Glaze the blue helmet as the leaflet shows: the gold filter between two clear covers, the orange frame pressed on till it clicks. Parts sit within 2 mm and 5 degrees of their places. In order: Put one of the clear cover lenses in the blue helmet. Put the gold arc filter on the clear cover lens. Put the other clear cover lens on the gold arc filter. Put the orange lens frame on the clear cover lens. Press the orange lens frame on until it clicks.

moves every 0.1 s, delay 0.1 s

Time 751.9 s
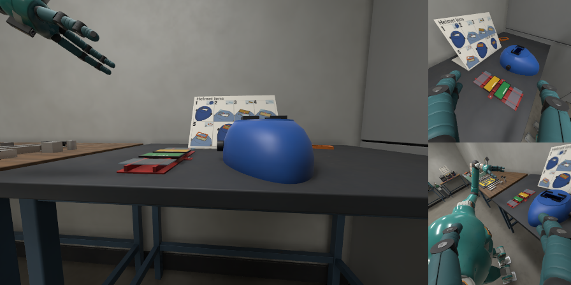C505 R556439252419540543555529578126t500425646i512574647m488574647e627486228 L432458335580546539545498411126t500575645i512426647m488426647e366492273 E520505

hold
E490500
E465500
E433500
E408500
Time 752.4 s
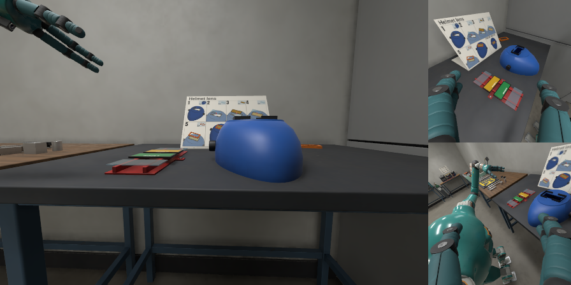C505 R554439256416540536549529582126t500425646i512574647m488574647e626486239 L423458330577546545552498414126t500575645i512426647m488426647e363492262 E516505

E402500
E417500
E448500
hold
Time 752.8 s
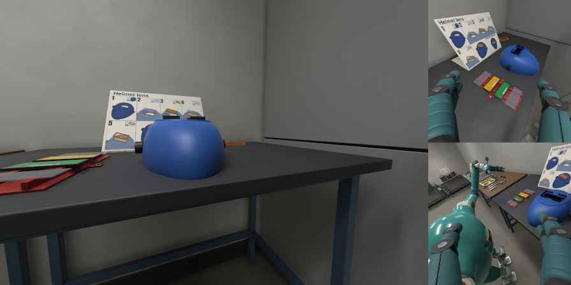C505 R537439275408540501514529595126t500425646i512574647m488574647e611486287 L389458294554546571580498440126t500575645i512426647m488426647e358492208 E493505

hold
hold
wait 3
B501499501
B504496507
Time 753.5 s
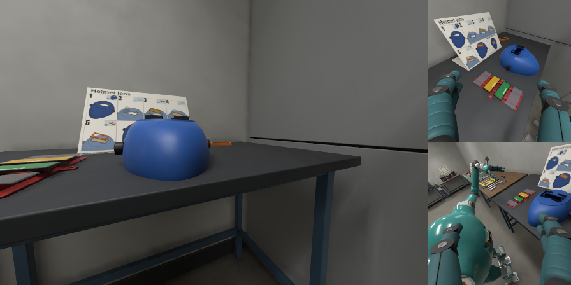C505 R534439277409540496509529595126t500425646i512574647m488574647e607486293 L385458288550546574583498445126t500575645i512426647m488426647e359492201 E490505

B510491518
B517484530
B524478540
B529474548
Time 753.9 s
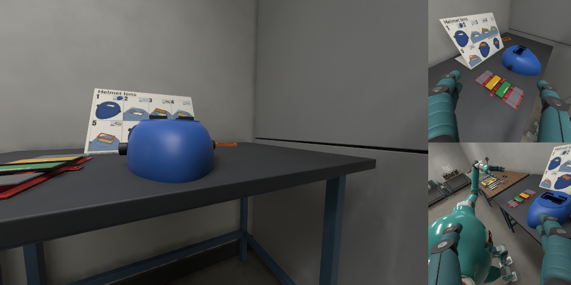C505 R534439277409540497509528595126t500425646i512574647m488574647e607486297 L385458288550545574583498445126t500575645i512426647m488426647e361492201 E490505

B532471554
B534469559
B535468560
B535469559
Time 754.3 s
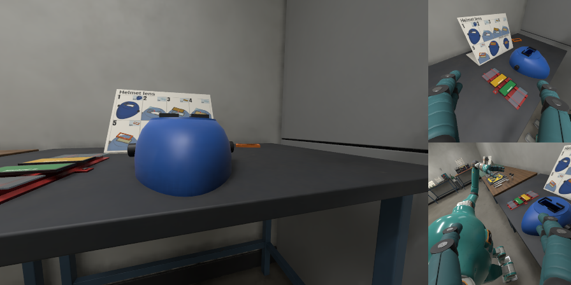C505 R534439277409540496509529595126t500425646i512574647m488574647e607486297 L385457288550545574583498445126t500575645i512426647m488426647e361492200 E490505

B533471555
B530474550
B524478541
B518483531
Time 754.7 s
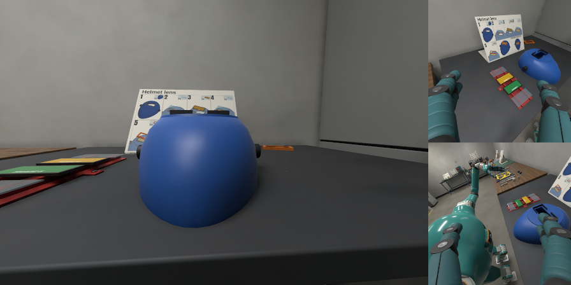C505 R535439278409540496509529595126t500425646i512574647m488574647e607486295 L385457288550546574583498445126t500575645i512426647m488426647e360492200 E490505

B511489521
B505496509
hold
hold
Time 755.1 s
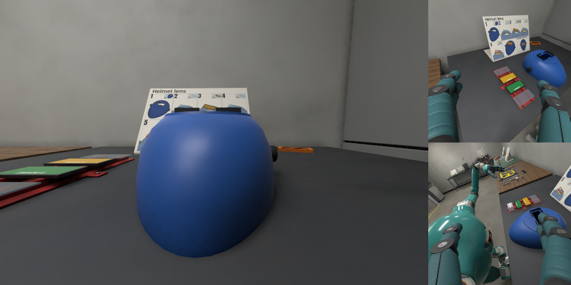C505 R535439277408540496509529595126t500425646i512574647m488574647e607486292 L385457288550546574583498445126t500575645i512426647m488426647e359492201 E490505

hold
hold
hold
hold
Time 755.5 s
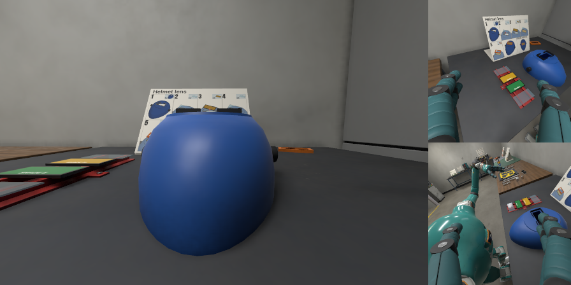C505 R534439277408540496509529595126t500425646i512574647m488574647e607486293 L385457288550546574583498445126t500575645i512426647m488426647e359492201 E490505

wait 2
R499500500
R496499500501499499500
R492499501501498499500
R490498502501497499500e498495503
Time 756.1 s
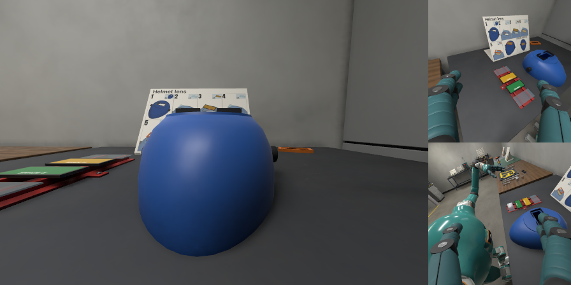C505 R534439277409541496508528596126t500425646i512574647m488574647e607485293 L385457288550546574583498445126t500575645i512426647m488426647e359492201 E490505

R487498502502496499500e497492503
R484498502502495498500e498491503
R481498502502495498500e496488504
R479499503503495498500e495488505
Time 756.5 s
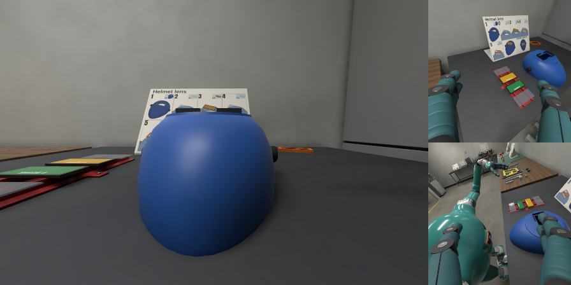C505 R528438278410543491503526597126t500425646i512574647m488574647e606482294 L385457288550546574583498445126t500575645i512426647m488426647e359492201 E490505

R477500504503495497500e495486505
R475501504503494497500e495484504
R473502505503494497500e495484504
R472504506504495497500e494483504
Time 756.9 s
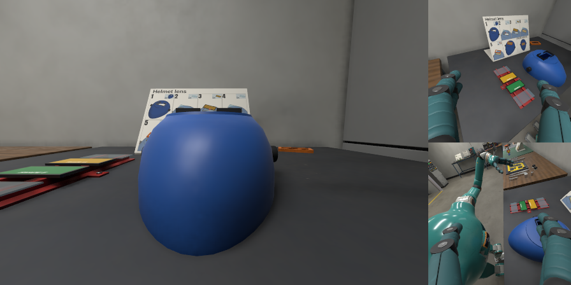C505 R518438280413548486496522598126t500425646i512574647m488574647e603475297 L385457288550546574583498445126t500575645i512426647m488426647e359492201 E490505

R471506507504496497500e495482503
R471507509504496498500e495482502
R472509511504496498500e495481501
R473512512504497497500e497482500
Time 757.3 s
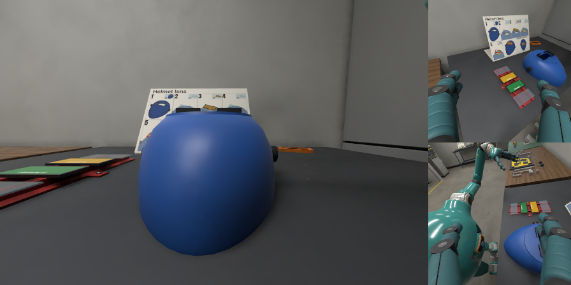C505 R504441284417553481488516598126t500425646i512574647m488574647e600465299 L385457288550546574583498445126t500575645i512426647m488426647e359492201 E490505

R475514513505498497500e498482499
R477515515505499497500e498482499
R479517518505500497500e498482498 Le500502500
R481517519506500497500e498482497
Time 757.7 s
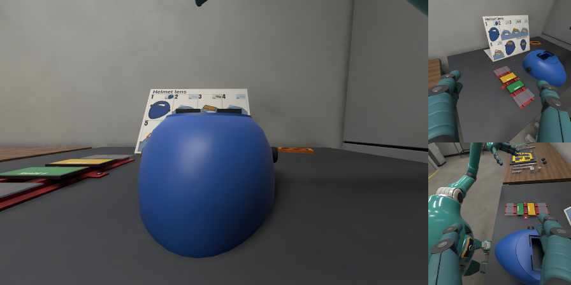C505 R494447289421558482486511598126t500425646i512574647m488574647e599459298 L385458288550546574583498445126t500575645i512426647m488426647e359492201 E490505

R485518520506500497500e500483496
R488519521505501497500e500485496
R491518522505502498500e500485495
R493518522506502498500e500486495
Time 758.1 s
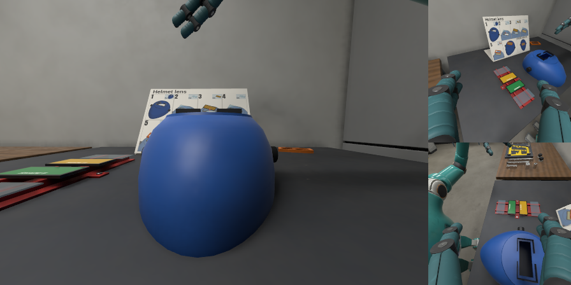C505 R487456299424564488486503599126t500425646i512574647m488574647e598450297 L385458288550546574583498445126t500575645i512426647m488426647e359492201 E490505

R496517521506502498500e500487495
R498516521506502498500e501488495
R500515520505502498500e501489495
R501512518505502498500e500491496
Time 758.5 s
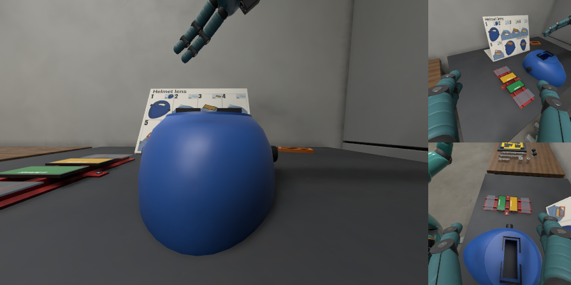C505 R485463308425566494488496599126t500425646i512574647m488574647e598446295 L385457288550545574583498445126t500575645i512426647m488426647e359492201 E490505

R502511516504502498500e502493496
R503509514503501498500e501492496
R503507511503501499500e501495497
R502506508503501499500e501497498
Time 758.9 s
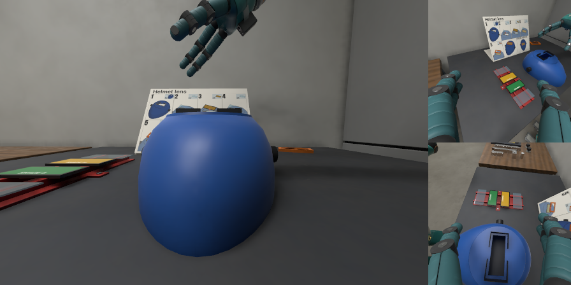C505 R486468316427569500490490599126t500425646i512574647m488574647e598442293 L385457288550546574583498445126t500575645i512426647m488426647e359492201 E490505

R502504505e500498499
R501502503e500498499
Re500500500
hold
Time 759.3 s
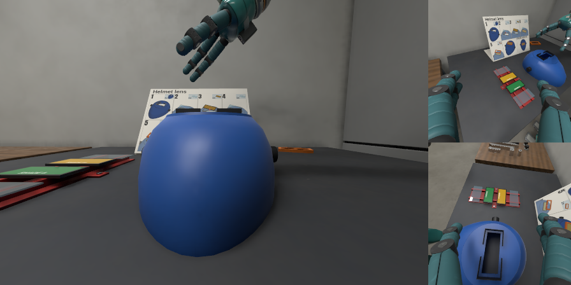C505 R487470318428569502491488599126t500425646i512574647m488574647e598442293 L385458288550546574583498445126t500575645i512426647m488426647e359492201 E490505

hold
R492502502t500507500i500494500m500494500
R484504506t500512500i500488500m500488500
R475507509
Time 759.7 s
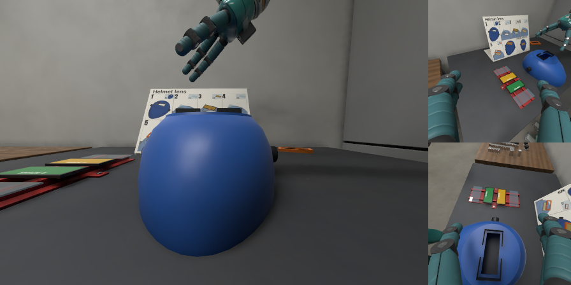C505 R485470318428569502491488599126t500426646i512573647m488573647e597442294 L385457288550546574583498445126t500575645i512426647m488426647e359492201 E490505

R470508511t500509499i500490499m500490499
R468509512t500507500i500489500m500489500
R467509512t500506500i500489500m500489500e469499513
R468509512t500506500i500488500m500488500
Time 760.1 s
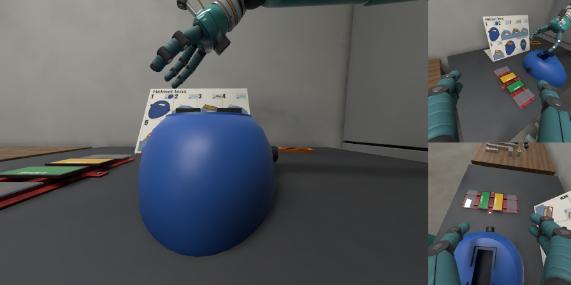C505 R471474323428569501491488599099t500440646i512556647m488556647e582443302 L385458288550546574583498445126t500575645i512426647m488426647e359492201 E490505

R468510511t500506500i500489500m500489500
R468512511t500507500i500489500m500489500
R469513512t500508500i500488500m500488500
R470515511t500509500i500490500m500490500
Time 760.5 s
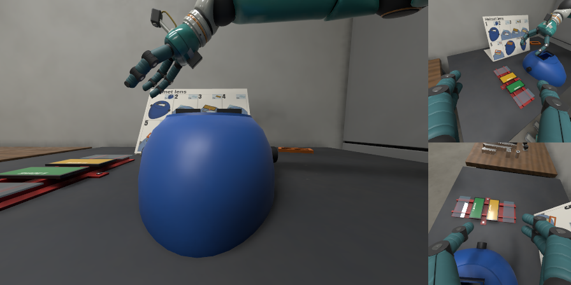C505 R459478328428569501491488599081t500447646i512545647m488545647e572444305 L385458288550546574583498445126t500575645i512426647m488426647e359492201 E490505

R471517510t500509500i500495500m500495500
R472519510501500500500t500509500i500496500m500496500
R473521510t500508500
R475523510500500500500t500502500i500497500m500497500
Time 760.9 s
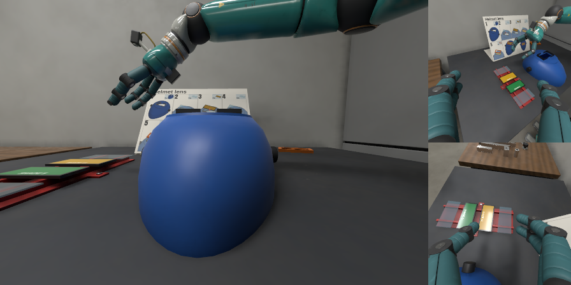C505 R446486333428570502490488599063t500457646i512536647m488536647e559449309 L385458288550546574583498445126t500575645i512426647m488426647e359492201 E490505

R478525509t500514498i500487498m500487498e477513502
R480528507t500503500i500498500m500498500e479512501
R482529506t500514497i500491498m500491498e480514501
R485528505t500497501i500506501m500506501e483516501
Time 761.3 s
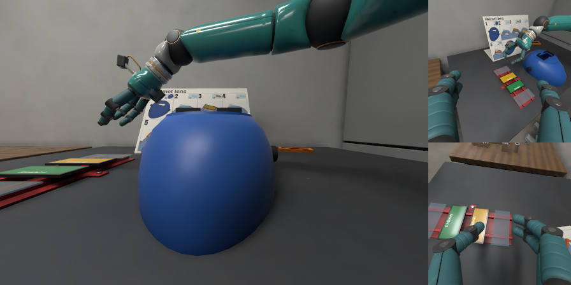C505 R436497337428570501490488599044t500467645i512528646m488528646e548455310 L385457288550546574583498445126t500575645i512426647m488426647e359492201 E490505

R489525504e488517501
R493519503t500494501i500507501m500507501
R496511502
R499506501
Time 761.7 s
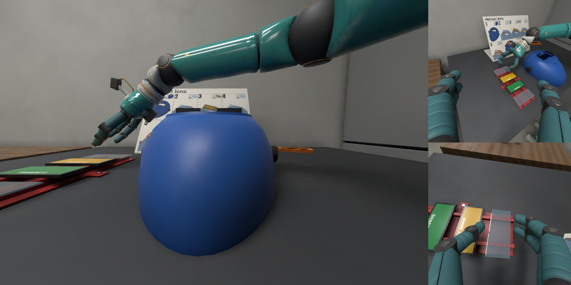C505 R431508339428570501490488599051t500465646i512533647m488533647e542462310 L385457288550546574583498445126t500575645i512426647m488426647e359492201 E490505

hold
R500500500
hold
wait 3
R499507500
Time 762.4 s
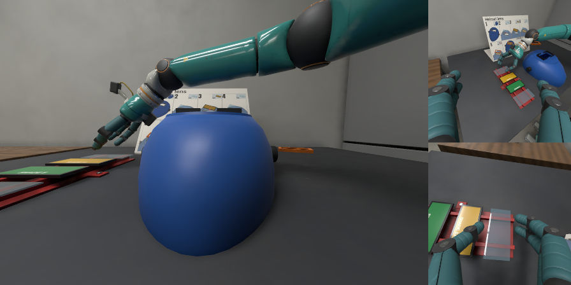C505 R430509339428570502490488599053t500464645i512534647m488534647e541463310 L385457288550546574583498445126t500575645i512426647m488426647e359492201 E490505

R498514500
R498517500
R499515501
R500512501
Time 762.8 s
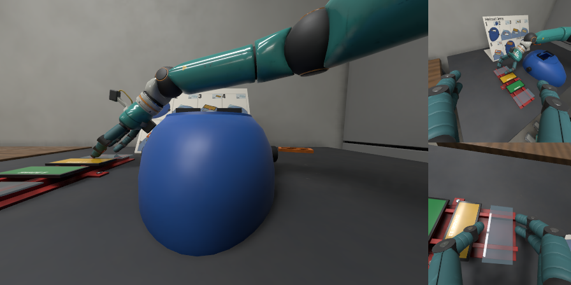C505 R430516339428570501490488599053t500465645i512534647m488534647e540467311 L385457288550546574583498445126t500575645i512426647m488426647e359492201 E490505

R500509500
R500506500
R500503500
hold
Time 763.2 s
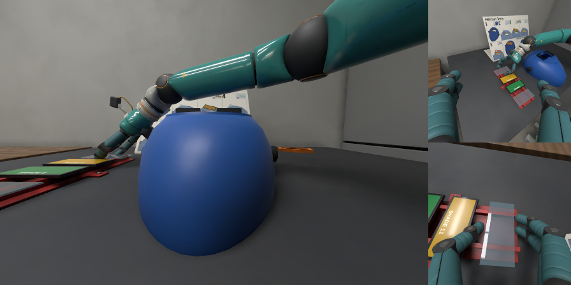C505 R429518339428569501490488599053t500465645i512534647m488534647e540468311 L385457288550546574583498445126t500575645i512426647m488426647e359492201 E490505

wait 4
R500500500
R500499500t500499501
R500498500
hold
hold
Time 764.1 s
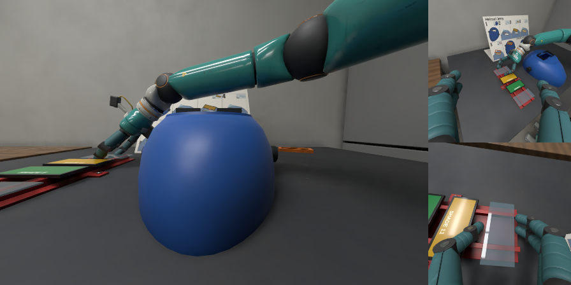C505 R429517339428570501490488599054t500464646i512534647m488534647e540468311 L385457288550546574583498445126t500575645i512426647m488426647e359492201 E490505

hold
Rt500502499i500499500m500499500
Rt500503499
Rt500502499
Rt500502500i500498500m500498500
Rt500502500i500497500m500497500
Ri500498500m500498500
Ri500498500m500498500
Rt500502500
hold
hold
Ri500499500m500498500
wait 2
R502492499
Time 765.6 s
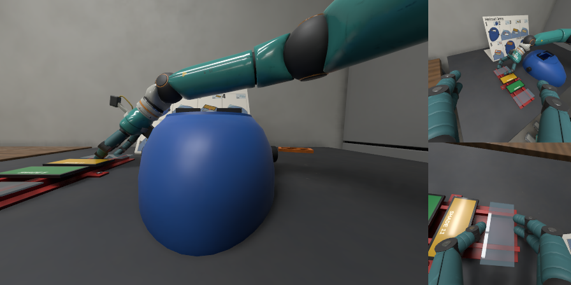C505 R430517339428570502490488599046t500468645i512531647m488532647e540468311 L385457288550546574583498445126t500575645i512426647m488426647e359492201 E490505

R505483498t500502500i500499500
R508471498
R510462496m500497500
R515457494e517471498
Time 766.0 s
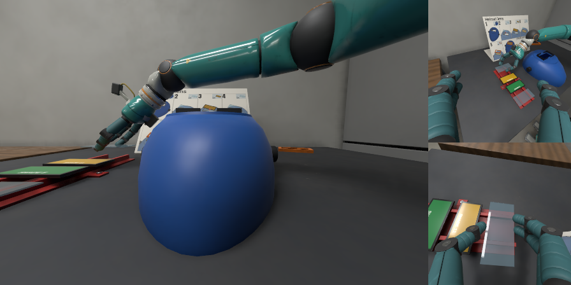C505 R433505338428569502490488599046t500469646i512530647m488532647e545461311 L385457288550545574583498445126t500575645i512426647m488426647e359492201 E490505

R521458492t500501500
R528461490m500498499
R533466488
R537473486
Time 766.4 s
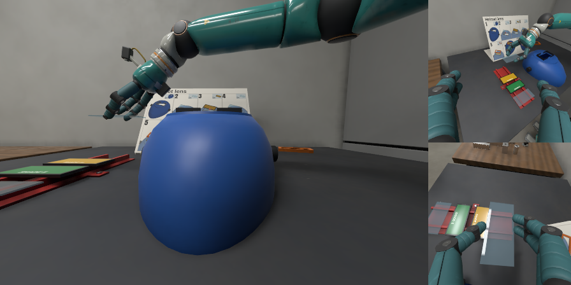C505 R444488333428569502491487599046t500468646i512530647m488532647e557449309 L385457288550545574583498445126t500575645i512426647m488426647e359492201 E490505

R541479485
R544487484
R546494484e546492487
R546499484
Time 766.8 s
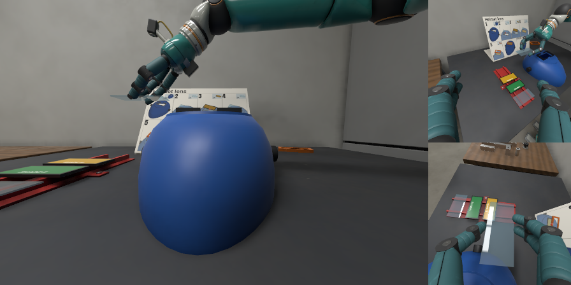C505 R461482327428569502491487599046t500468646i512530647m488532647e572446306 L385457288550545574583498445126t500575645i512426647m488426647e359492201 E490505

R546501483
R545504484
R542504485
R534504488
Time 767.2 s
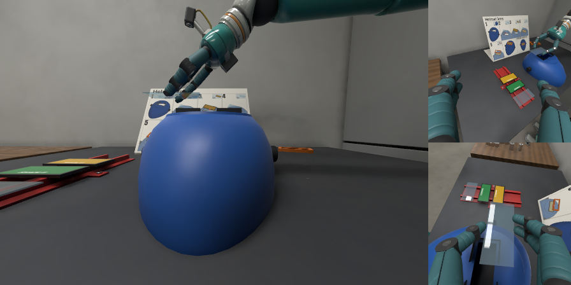C505 R483483319428569502491487599046t500468646i512530647m488532647e596446296 L385457288550545574583498445126t500575645i512426647m488426647e359492201 E490505

R526503491
R518502494
R510501496
R505501498
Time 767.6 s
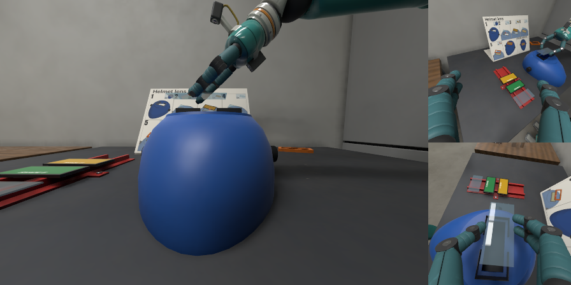C505 R492484316428569502490487599046t500468646i512530647m488532647e604447291 L385457288550545574583498445126t500575645i512426647m488426647e359492201 E490505

hold
R501500500
hold
hold
hold
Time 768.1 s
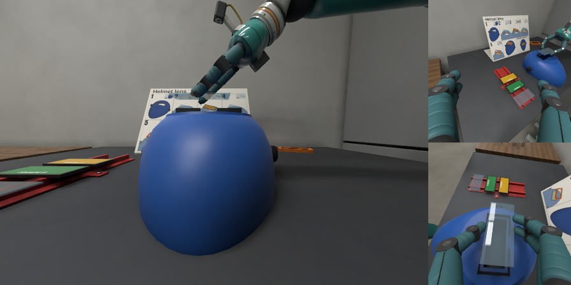C505 R492484316428570502490488599046t500468646i512530647m488532647e605447291 L385457288550546574583498445126t500575645i512426647m488426647e359492201 E490505

hold
R503503499
R506507499
R508508499e506501495
R508509499500499500500e506501495
R506508499e505501496
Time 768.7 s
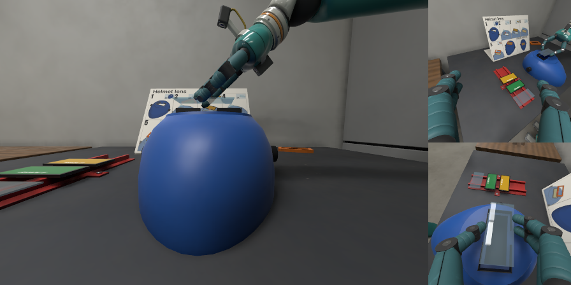C505 R495487315428570502490488599046t500468646i512530647m488532647e607448289 L385457288550546574583498445126t500575645i512426647m488426647e359492201 E490505

R503508499
R501507500
R501506500
R500504500
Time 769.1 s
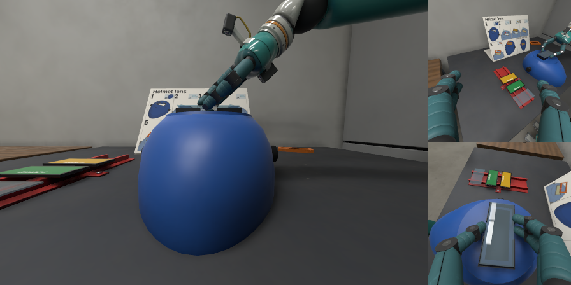C505 R496490315428570501489488599046t500468646i512530647m488532647e608449288 L385457288550546574583498445126t500575645i512426647m488426647e359492201 E490505

hold
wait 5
Rt500501500m500499500
Rt500500501m500499500
Rt500498500i500502500m500502500
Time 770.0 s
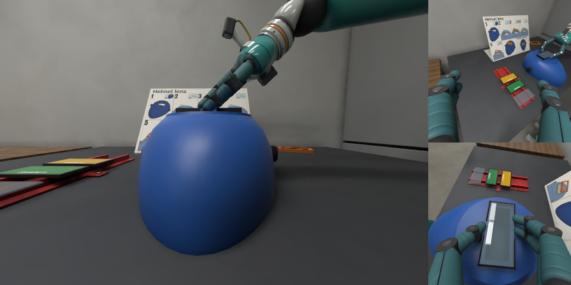C505 R496491315428570501489488599046t500468646i512530647m488532647e608449288 L385457288550546574583498445126t500575645i512426647m488426647e359492201 E490505

Rt500497500i500503500m500503500
Rt500496500i500504500m500504500
Rt500497500m500502500
Rt500497500m500501500
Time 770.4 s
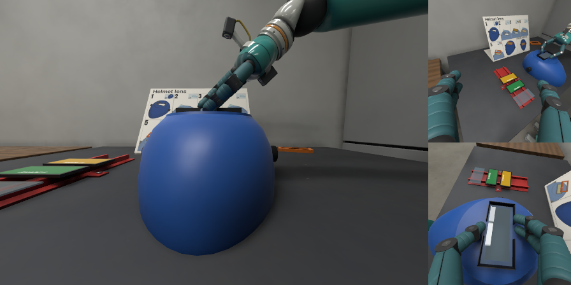C505 R496490315428570501489488599051t500466646i512533647m488535647e608449288 L385457288550546574583498445126t500575645i512426647m488426647e359492201 E490505

Rt500497500m500499500
Rt500497500
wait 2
R500492500t500498500
R496483500
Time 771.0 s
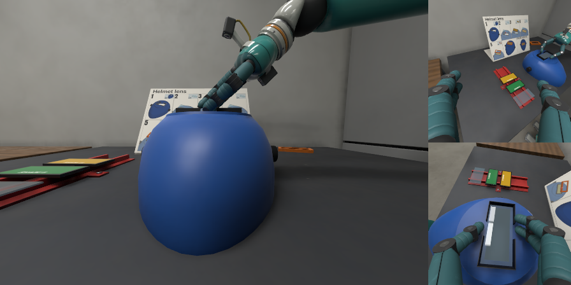C505 R496489315428570501489488599054t500463646i512534647m488535647e608449288 L385457288550546574583498445126t500575645i512426647m488426647e359492201 E490505

R481479501t500500499i500501500
R464481503t500501500
R453489504e460489524
R448497505e454490524
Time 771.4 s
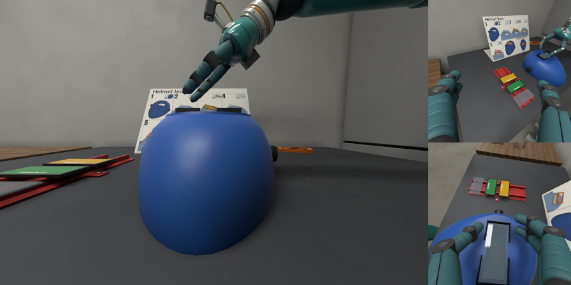C505 R483482316428570501489488599054t500464645i512534647m488535647e596445296 L385457288550546574583498445126t500575645i512426647m488426647e359492201 E490505

R446502505t500501500e452493522
R446504505
R447508504501501501500
R448512504
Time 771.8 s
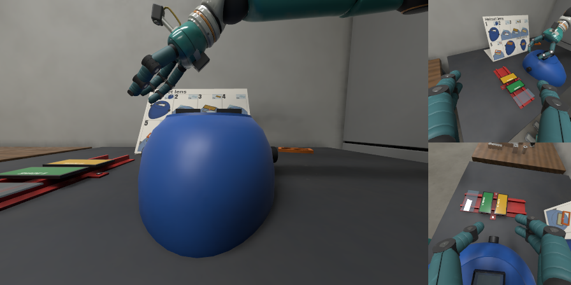C505 R459484318428570501489488599053t500464645i512534647m488535647e574444305 L385458288550546574583498445126t500575645i512426647m488426647e359492201 E490505

R450518505e452506510
R453524505e454508507
R459531504e458514506
R465535504e465519505
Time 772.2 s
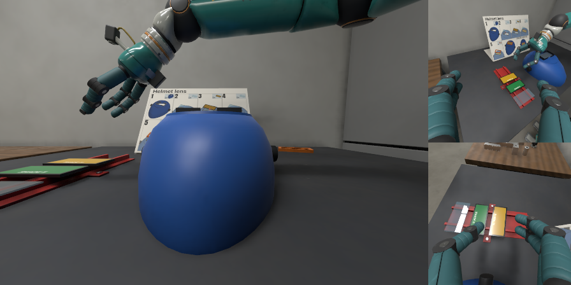C505 R438494320428570501490488599053t500464645i512534647m488535647e554448309 L385457288550546574583498445126t500575645i512426647m488426647e359492201 E490505

R474536503e474518503
R484531502e482515502
R491522501e489510501
R495513501
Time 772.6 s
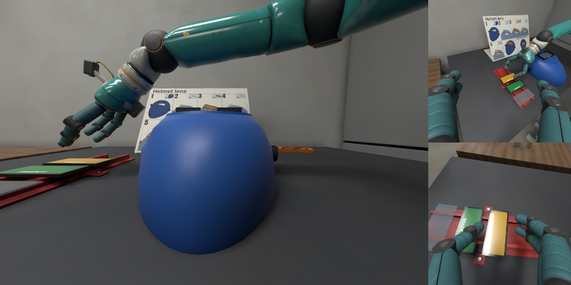C505 R430507321428569501490488599053t500464645i512534647m488535647e545454310 L385457288550546574583498445126t500575645i512426647m488426647e359491201 E490505

R498506501
R499505500
hold
hold
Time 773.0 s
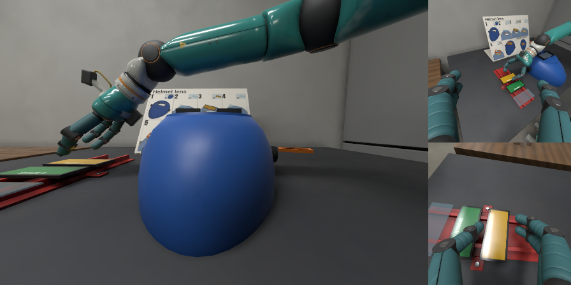C505 R429510321428569501490487599053t500464645i512534647m488535647e544456310 L385458288550546574583498445126t500575645i512426647m488426647e359492201 E490505

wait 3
R500505499500501500500
R500511499500502501500
R500514498500502501500
R501514499500502500500
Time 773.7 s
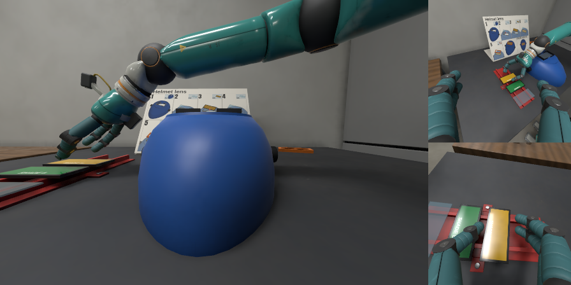C505 R429513321427569503492487599053t500464645i512534647m488535647e544456310 L385458288550546574583498445126t500575645i512426647m488426647e359492201 E490505

R501511499
R500507500
R500504500
hold
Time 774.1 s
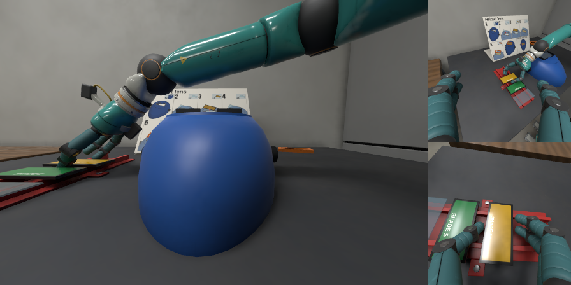C505 R429516321427569504493487599053t500465645i512534647m488535647e543457310 L385458288550546574583498445126t500575645i512426647m488426647e359492201 E490505

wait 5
Rt500501500i500499500m500499500
Rt500504499i500496499m500496499
Rt500503500i500496500m500497500
Ri500498500m500498500
Rt500504500i500497500m500497500
